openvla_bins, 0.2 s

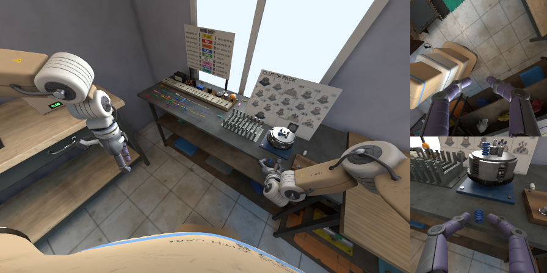R 335 132 706, 33 -32 89, 93 28 -24, 31, tips 0 -24 146, 0 24 147. L -278 96 490, -2 73 68, -38 -64 67, 27, tips 0 22 146, 0 -22 147. Base. Head 8 49. Camera 1437, 0 -65 -76

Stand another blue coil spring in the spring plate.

128 129 129 128 128 128 39 128 130 128 128 126 128 128 128 128 128 128 128 57 128 128 128 128 128 128 128 128 128 128 128
